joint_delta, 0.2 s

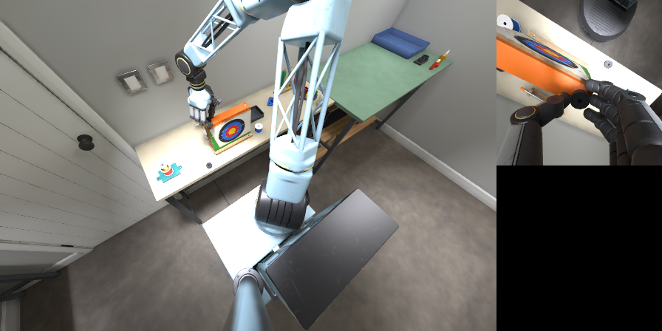R joints 49 28 56 117 -30 50 -91, 611 -31 260, 0 0 -100, -42 91 0, 31, tips 0 -27 175, 30 18 176, 0 27 178, -30 20 176. Torso joints 680. Base. Camera -6 164 864, 40 -29 -87, -59 -81 0

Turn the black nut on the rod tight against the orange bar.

R455473439503544481731485t500506498i500501500m500492498r500501500 T501 B500500500
